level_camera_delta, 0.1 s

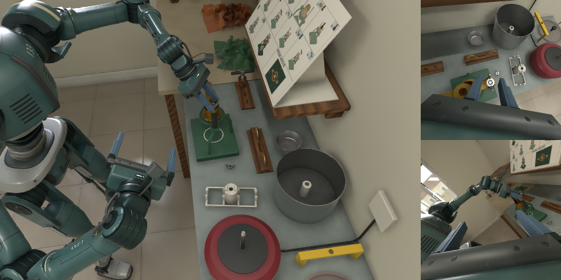R -176 562 426, 3 16 99, 90 43 -9, 110. L -34 710 703, 53 82 -21, -36 0 -93, 34. Base. Camera 965, -5 79 61, 100 6 0

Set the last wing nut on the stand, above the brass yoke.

R500500500 L487475505500500500500
